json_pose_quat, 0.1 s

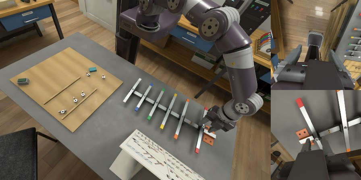R 565 -398 62, 1 1 -100, -99 13 -1, 38. L 350 25 321, 0 0 -100, 0 -100 0, 94. Base. Camera 323 -799 593, -20 54 -81, 82 55 16
{"right": {"position": [0.565, -0.398, 0.062], "rotation": [0.006, -0.658, 0.753, -0.002], "gripper": 0.038}, "left": {"position": [0.350, 0.025, 0.321], "rotation": [0.001, -1.000, 0.000, 0.000], "gripper": 0.094}, "base": [0.000, 0.000, 0.000]}

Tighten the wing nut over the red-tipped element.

{"right": {"position": [0.566, -0.398, 0.063], "rotation": [0.006, -0.816, 0.578, -0.004]}}
